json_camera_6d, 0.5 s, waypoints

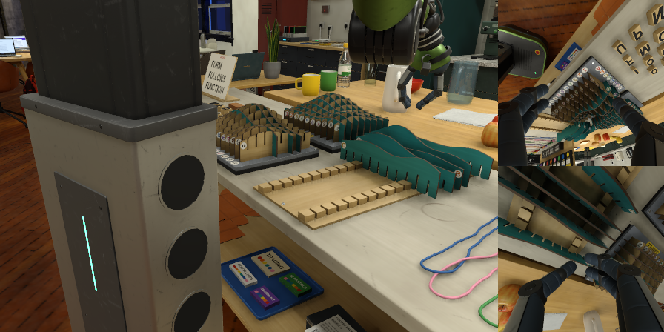R 423 -164 1004, -7 80 59, -93 -27 26, 12, tips 0 -16 146, 12 14 147, -12 14 147. L -249 -252 1121, 44 83 36, 35 -52 78, 94, tips 0 56 146, 12 -55 147, -12 -55 146. Base. Camera 381, -1 -93 -36
{"right": {"position": [0.423, -0.164, 1.004], "rotation": [-0.367, 0.530, -0.764, -0.927, -0.272, 0.257], "gripper": 0.012, "thumb": [0.000, -0.016, 0.146], "index": [0.012, 0.014, 0.147], "middle": [-0.012, 0.014, 0.147]}, "left": {"position": [-0.249, -0.252, 1.121], "rotation": [-0.830, 0.214, 0.516, 0.350, -0.521, 0.779], "gripper": 0.094, "thumb": [0.000, 0.056, 0.146], "index": [0.012, -0.055, 0.147], "middle": [-0.012, -0.055, 0.146]}, "base": [0.000, 0.000, 0.000]}

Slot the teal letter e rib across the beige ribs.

{"right": {"position": [0.433, -0.140, 0.973], "rotation": [0.282, 0.687, -0.670, -0.919, -0.006, -0.393], "gripper": 0.012, "thumb": [0.000, -0.015, 0.146], "index": [0.012, 0.013, 0.146], "middle": [-0.012, 0.014, 0.146]}, "left": {"position": [-0.249, -0.252, 1.122], "rotation": [-0.827, 0.206, 0.524, 0.359, -0.524, 0.773], "gripper": 0.095, "thumb": [0.000, 0.056, 0.146], "index": [0.012, -0.055, 0.147], "middle": [-0.012, -0.056, 0.146]}, "base": [0.000, -0.001, 0.000]}
